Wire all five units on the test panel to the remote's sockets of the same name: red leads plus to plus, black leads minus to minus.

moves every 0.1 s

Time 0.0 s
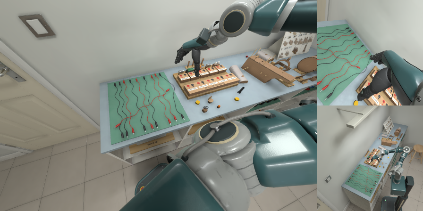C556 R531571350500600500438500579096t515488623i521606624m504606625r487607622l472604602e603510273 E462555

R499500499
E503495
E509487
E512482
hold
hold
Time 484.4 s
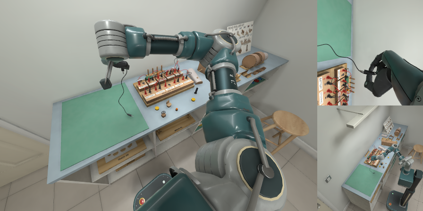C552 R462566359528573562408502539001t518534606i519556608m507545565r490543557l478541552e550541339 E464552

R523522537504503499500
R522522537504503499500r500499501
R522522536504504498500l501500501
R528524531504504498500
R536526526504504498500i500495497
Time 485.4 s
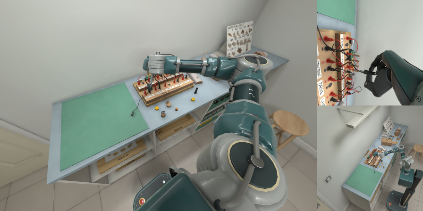C552 R498594393542563566414502552001t518534606i519556608m507545565r490543557l478541552e578554328 E464552

R534533521504504498500
R531536520504504498500
R528536520504504499500
R525528516504503499500r499499500
R521518513504503498500
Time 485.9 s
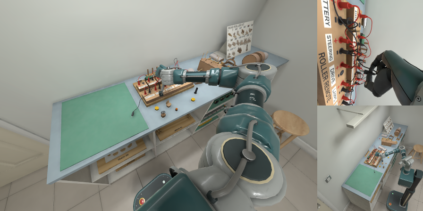C552 R515612405548557567418501558001t518534606i519556608m507545565r490543557l478541553e583559324 E464552

R517516510504504498500
R513519509503504498500
R510522508502502499500
R508521507
R504513503
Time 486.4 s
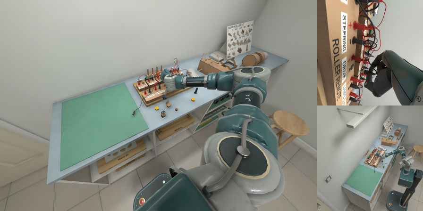C552 R522622410553552567421500562001t518534606i519556608m507545565r489542558l478541553e581562325 E464552

R501504500
hold
hold
hold
hold
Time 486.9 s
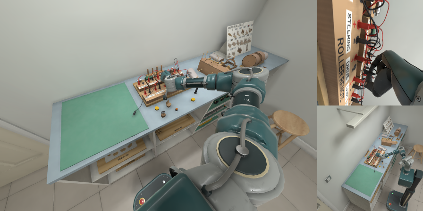C552 R522624411553552567421500562001t518534606i519556608m507545565r489542558l478541553e581562325 E464552

R499498499
hold
R499498499
hold
hold
